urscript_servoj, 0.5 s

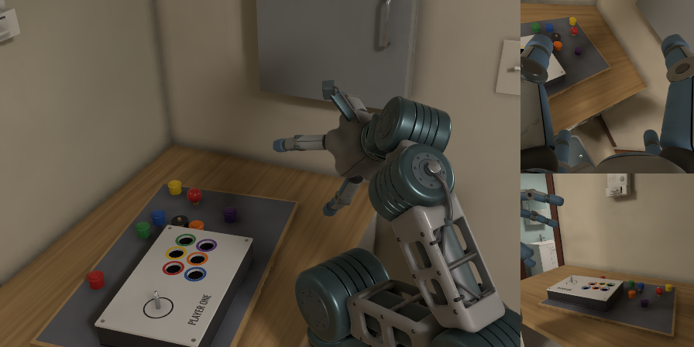R joints -22 60 -78 129 37 70 81, 270 -107 330, 51 -66 -55, -86 -45 -26, 160, tips 0 -93 158, 93 0 158, 0 93 158, -93 0 158. Torso joints 535. Base. Camera 77 755 821, 30 -80 -51, -94 -33 -4
servoj([-0.3799, 1.0422, -1.3698, 2.2534, 0.6420, 1.2190, 1.4136])
rq_move(0)
set_thumb([0.000, -0.093, 0.158])
set_index([0.093, 0.000, 0.158])
set_middle([0.000, 0.093, 0.158])
set_ring([-0.093, 0.000, 0.158])
set_torso([0.535])
set_base([0.000, 0.000, 0.0000])

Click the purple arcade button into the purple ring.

servoj([-0.1811, 0.9065, -1.3799, 2.2531, 0.4875, 1.2928, 1.4801])
rq_move(26)
set_thumb([0.000, -0.081, 0.158])
set_index([0.081, 0.000, 0.158])
set_middle([0.000, 0.081, 0.158])
set_ring([-0.081, 0.000, 0.158])
set_base([0.000, 0.000, -0.0001])
